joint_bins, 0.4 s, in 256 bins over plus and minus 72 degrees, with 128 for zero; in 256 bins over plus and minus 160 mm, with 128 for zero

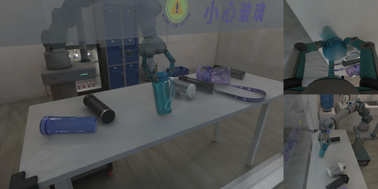R joints -33 48 -5 62 6 64 -104, 672 380 190, 10 18 -98, -71 70 6, 79, tips 0 -34 179, 48 30 180, -47 31 180. Camera 1314 -37 434, -82 42 -40, 46 89 -2

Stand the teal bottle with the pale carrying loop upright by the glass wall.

130 128 129 128 131 125 155 88 128 128 128 128 128 128 128 128 128
